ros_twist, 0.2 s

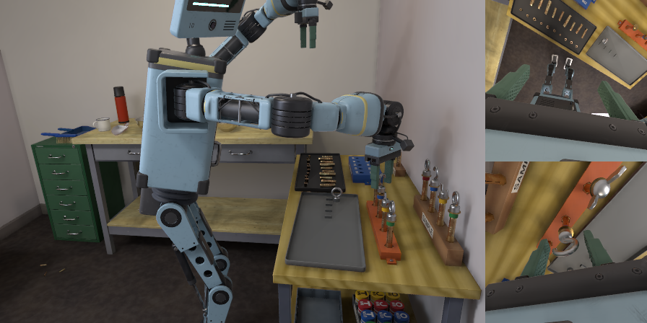R 565 -378 139, 0 -1 -100, -86 -51 0, 55. L 454 26 535, 1 0 -100, 0 -100 0, 110. Base. Camera 71 -1334 558, 8 95 -31, 99 -10 -6

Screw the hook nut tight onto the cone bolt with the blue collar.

right_twist: {linear: {x: 0.002, y: 0.002, z: 0.000}, angular: {x: 0.00, y: 0.00, z: 2.06}}
right_gripper: {position: 0.055}
left_twist: {linear: {x: 0.000, y: 0.000, z: 0.000}, angular: {x: 0.00, y: 0.00, z: 0.00}}
left_gripper: {position: 0.110}
cmd_vel: {linear: {x: 0.000, y: 0.000}, angular: {z: 0.00}}
